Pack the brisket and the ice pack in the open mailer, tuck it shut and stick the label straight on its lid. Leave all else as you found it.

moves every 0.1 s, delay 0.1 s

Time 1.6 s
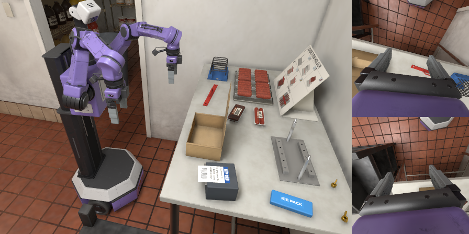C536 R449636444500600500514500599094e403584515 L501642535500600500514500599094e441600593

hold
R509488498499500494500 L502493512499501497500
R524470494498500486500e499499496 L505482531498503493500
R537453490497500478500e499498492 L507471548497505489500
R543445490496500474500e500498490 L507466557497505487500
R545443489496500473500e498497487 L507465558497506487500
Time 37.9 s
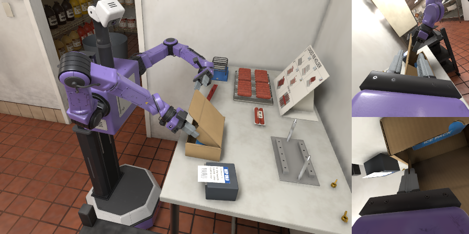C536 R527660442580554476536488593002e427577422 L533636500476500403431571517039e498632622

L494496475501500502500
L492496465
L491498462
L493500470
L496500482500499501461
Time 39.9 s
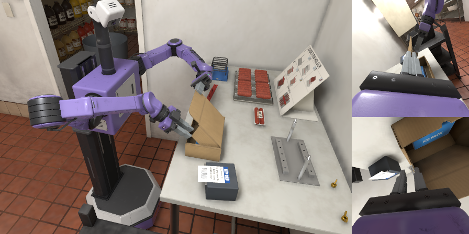C536 R519654436577564498526472592023e411596395 L529635485476500403431570517002e505630614

R509495481537476515500e499571471 L493512501492500469500
R516494484539476515496e517535488 L493513502491500466500
R526492490540476515500e537505498 L495514502491500465500
R535489497540477514494e557492505 L496515502491500464500
R542487505538477513500e574492511 L497515501491500463500
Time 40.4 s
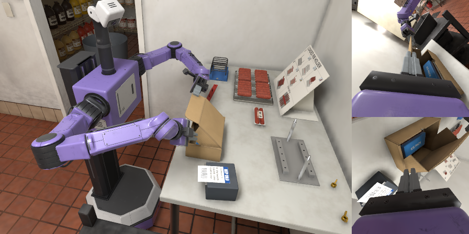C536 R524651429552564557510430571000e411622381 L526640486477500403468594508002e504635615

R546487511536478512500e583501518 L499515501491501463500
R542490522530482510500 L501515500491501463500
R534496534521488507500 L502516500491500462500
R525502547512494503500 L503515500491500462500
R518506554 L504515500491500463500
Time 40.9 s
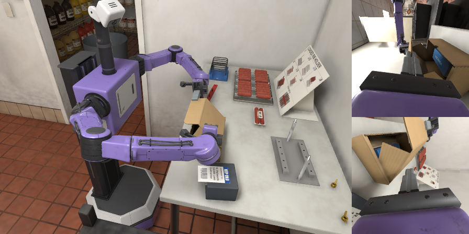C536 R541647437523537590508407536000e442622388 L527647486476500403523597494002e505641616

R512507546 L506514499491500463500
R506505528 L508513499491500462500
L507510498493499470500
R500501502500500501500 L504505499496499482500
R497502502 L497503501499500498500
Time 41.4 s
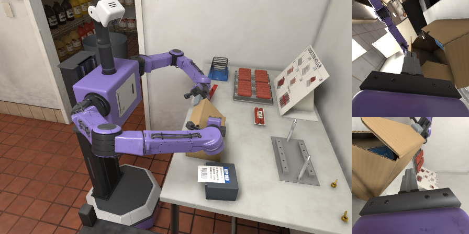C536 R545649451523534591508406533000e450622392 L529652485476500403567573484002e506647614

R495505505 L489503502502500511500
R492509507 L484504504504500520500
R490511506 L482505504505500523500
R490511504 L484504504505500522500
R491510502 L487504503504501518521
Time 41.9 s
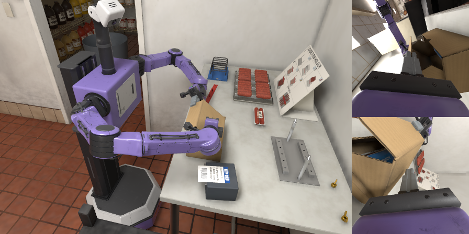C536 R543652453522534591508406533000e449622391 L525654486477500403551585488002e504646616

R494508501 L491501502504501517500
L494497501504501518540
L496493501504500519500
L497491501505500520500
L500492511504500517500
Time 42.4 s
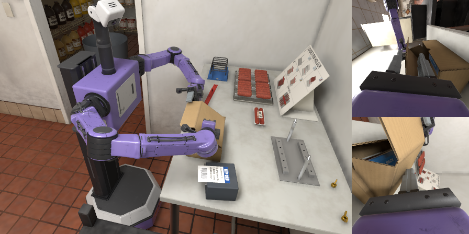C536 R541655454522534591508406533000e447623390 L521653487477500403525596494042e503644618

L505494526503500512500
L502497533508501506500
L493497531517502502503
L481497518529502499500e485474511
L474497506538502498500e496465499
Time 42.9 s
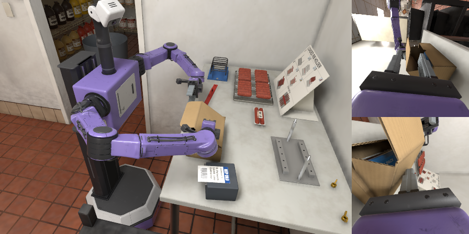C536 R541655454522534591508406533000e447623390 L521651498475511404512599508045e496640624

R499501500 L474499492544502497500
L479500481547502496500
L483501472548501496500
L485500467548501496497
L486500464547501496500e512424403
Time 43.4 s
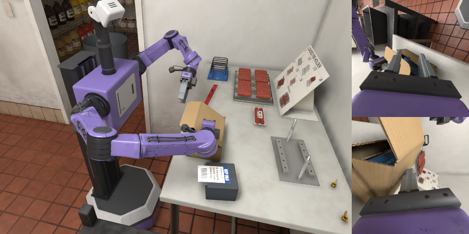C536 R541655454522534591508406533000e447623390 L511651492474568432518573566044e501617614

L487500462547501496500e501436390
L489499460546502496500e491451380
L490499458546502496500e480469372
L492499466536502497500e479487396
L494500479521502498500
